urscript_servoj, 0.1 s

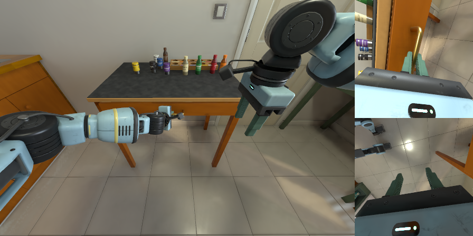R joints 143 42 -87 109 109 -101 -22, 471 -186 962, -1 0 -100, 100 1 -1, 60. L joints 119 19 -107 82 19 -44 8, 731 34 771, 84 -25 -48, -50 0 -86, 12. Torso joints 284. Base. Head 0 42. Camera 234 0 1191, 74 0 -67, 0 -100 0
servoj([2.4979, 0.7413, -1.5107, 1.8945, 1.8968, -1.7583, -0.3891]) # right
rq_move(116) # right
servoj([2.0757, 0.3319, -1.8751, 1.4300, 0.3275, -0.7654, 0.1321]) # left
rq_move(228) # left
set_torso([0.284])
set_base([0.000, 0.000, 0.0000])
set_head([0.0025, 0.7334])

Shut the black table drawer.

servoj([2.4970, 0.7414, -1.5110, 1.8923, 1.8965, -1.7581, -0.3913]) # right
servoj([2.0711, 0.3131, -1.8751, 1.3824, 0.3352, -0.7401, 0.1168]) # left
rq_move(255) # left
set_base([0.000, 0.000, 0.0001])
